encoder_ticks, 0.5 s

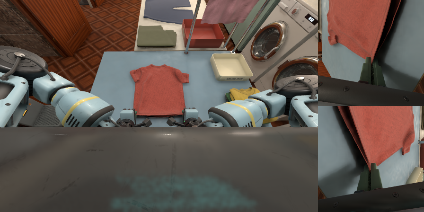R joints 96 32 -119 139 9 -99 26, 373 -126 829, 71 0 -71, 71 0 71, 3. L joints 108 23 -132 140 15 -96 42, 368 121 828, 70 -2 -71, -71 -1 -70, 3. Torso joints 428. Base. Head 0 63. Camera 165 0 1317, 45 0 -89, 0 -100 0
3135,2411,696,3632,2150,917,2344,3,3280,2312,550,3637,2219,954,2523,3,428,0,0,2048,2048,2766

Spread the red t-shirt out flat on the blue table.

3126,2408,690,3628,2141,915,2348,0,3270,2308,545,3635,2211,948,2527,5,428,0,0,2048,2048,2765
